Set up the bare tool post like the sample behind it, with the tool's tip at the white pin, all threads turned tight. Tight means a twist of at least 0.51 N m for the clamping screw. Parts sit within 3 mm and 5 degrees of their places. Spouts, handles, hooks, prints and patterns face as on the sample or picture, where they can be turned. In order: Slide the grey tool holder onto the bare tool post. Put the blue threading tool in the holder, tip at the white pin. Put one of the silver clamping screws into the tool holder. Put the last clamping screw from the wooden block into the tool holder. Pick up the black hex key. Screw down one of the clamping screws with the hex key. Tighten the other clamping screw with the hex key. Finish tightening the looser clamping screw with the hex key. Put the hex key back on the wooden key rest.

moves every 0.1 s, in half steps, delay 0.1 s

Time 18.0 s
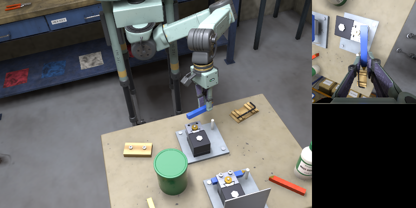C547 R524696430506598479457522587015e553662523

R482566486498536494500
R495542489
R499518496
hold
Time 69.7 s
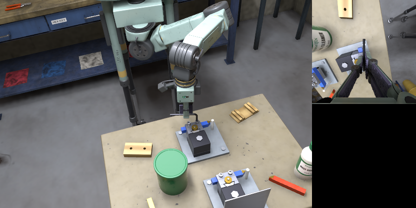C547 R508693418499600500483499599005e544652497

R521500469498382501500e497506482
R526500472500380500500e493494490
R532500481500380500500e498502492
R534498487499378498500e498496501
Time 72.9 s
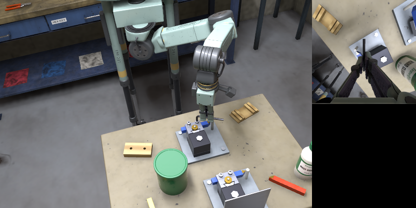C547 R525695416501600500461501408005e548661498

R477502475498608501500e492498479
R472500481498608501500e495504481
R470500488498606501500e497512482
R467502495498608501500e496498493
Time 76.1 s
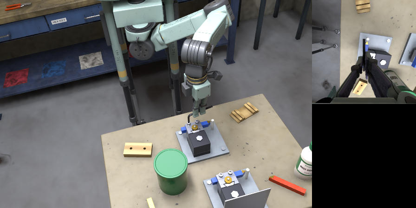C547 R518692422502600500544499410005e546653504

R502506499
R501504498500506500500
R501504498500510500500
R501504498500512500500
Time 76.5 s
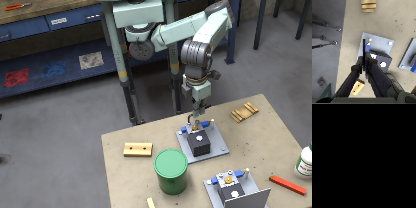C547 R518693421501600501544500410005e547654503

R501504498500512500500
R501504498500512500500
R501504496500512500500
hold
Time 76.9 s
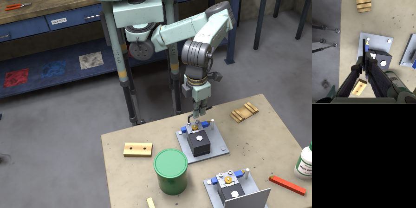C547 R518694421501600500537500407005e547655503

R499500498500504500500
R500500500
hold
R499500498500504500500
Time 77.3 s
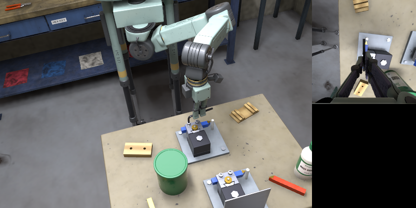C547 R518694421501600500534500406005e547655503

R503502487500540500500
R505502472500582500500
R501504465500604500500
R495502466498606501500
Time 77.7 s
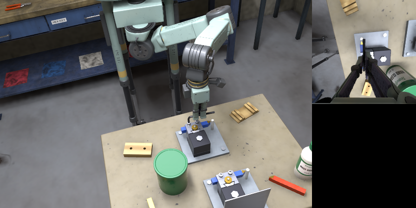C547 R519694418501600501505501400005e547658499

R487502468498608501500e493506473
R481502470498610501500e491502474
R477500475498610501500e493508473
R472502481498608501500e493498481
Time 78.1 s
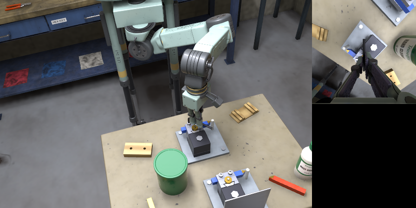C547 R516694411501600500425501433005e545662490

R469500486498610501500e494500485
R467500493498610501500e496508485
R467502501499608502500e496500493
R466502505499608502500e499502496
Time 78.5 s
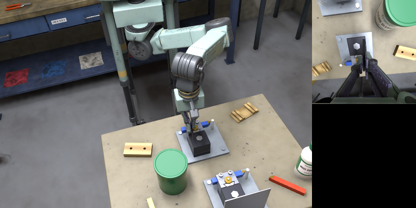C547 R509694408501600499400501507005e544661487

R468500513499608502500e502502499
R472502518501610502500e504500505
R475502523501610502500e507506510
R481502528500610500500e506500515
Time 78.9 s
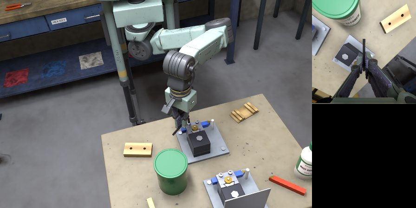C547 R503694412499600499436500577005e544662488

R488500530501608502500e509502518
R495500533501610502500e509498525
R501500533501608502500e511504524
R507500531501608502500e509498526
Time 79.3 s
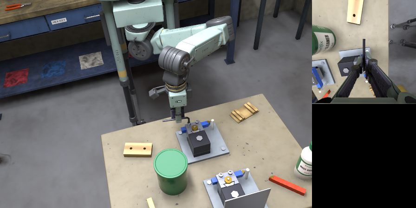C547 R501694419499600500510500599005e546662493

R514500529501608502500e510496528
R518502528500610500500e510502528
R525502522500610500500e508498529
R528500517502608499500e506500523
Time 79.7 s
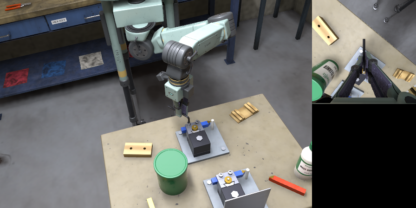C547 R504694425499600500578500562005e549661499

R532500510502608499500e505498519
R533502505500606500500e507510510
R521502502500568500500
R508500500499530498500
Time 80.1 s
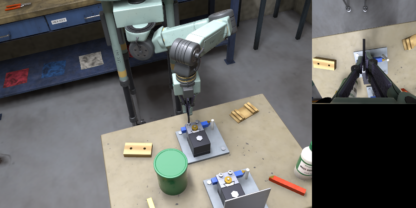C547 R511694426499600501600501492005e550663502

R500500500501506498500
hold
hold
R500494500500496500500
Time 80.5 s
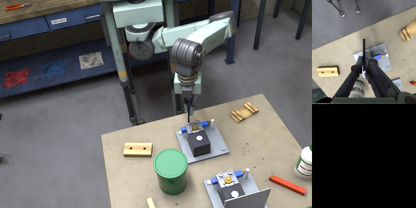C547 R511694426501600502599500486005e550663501

R496488501500488500500
R485486498500450500500
R472492495500408500500
R466498491500386500500e477446506
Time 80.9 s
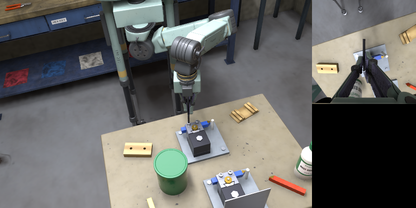C547 R509692426500600502599500511005e548658501

R467500486498382501500e476448503
R473500478498382501500e484476486
R477500471498380501500e491502469
R486502464500378500500e491504467
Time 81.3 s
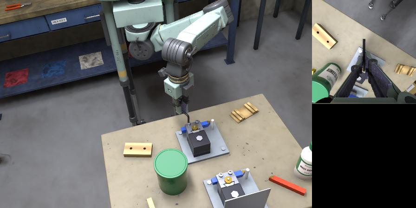C547 R503692424499600501565500576005e545651501

R492500465500382500500e490498470
R499498465498382501500e494508471
R507500465498380501500e494504477
R518500466500378500500e494506479
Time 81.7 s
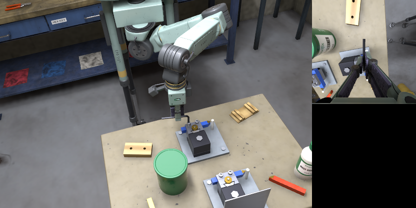C547 R501692415499600500472500596005e542652493

R523498471500384500500e492498488
R529500477500380500500e498504492
R533500483499382498500e496494501
R535500490499380498500e504502505
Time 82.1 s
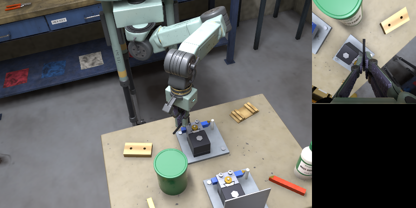C547 R506692409499600499408499540005e541652491

R537500498499382498500e503496512
R535500507498382501500e507498519
R535500515500378500500e506496523
R529500523500382500500e511502524
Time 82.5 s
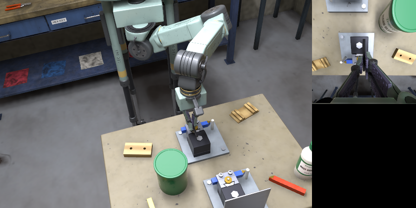C547 R514692409500600498411500455005e542652494

R524500527500384500500e509498526
R517500533500382500500e510500528
R512498536502380499500e509496531
R502500537502382499500e505490532
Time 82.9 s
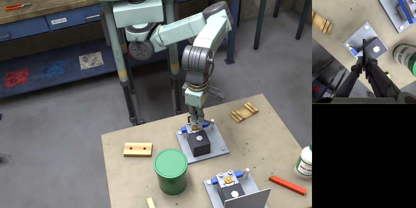C547 R519692415501600499476500403005e545652500

R495500533500386500500e504492528
R494502522500424500500e503498518
R496506509500468500500
R500508500
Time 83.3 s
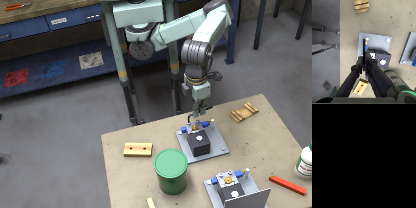C547 R518692421502600500541499409005e545651505

hold
R500504500501502502500
R500504500500502500500
R501504498500506500500
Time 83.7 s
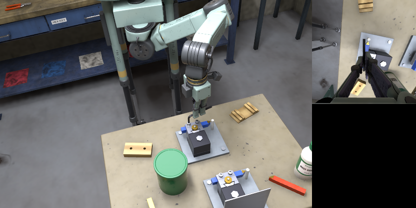C547 R518693421501600501542500409005e546651505

R501502498500508500500
hold
hold
hold
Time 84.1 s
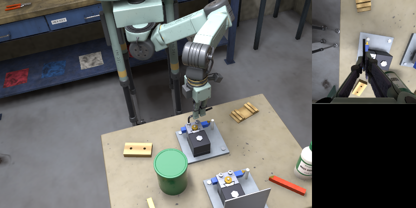C547 R518694421501600501538500407005e546652504

R504500484499546498500
R506502469499590498500
R502504462500608500500
R497502466500608500500
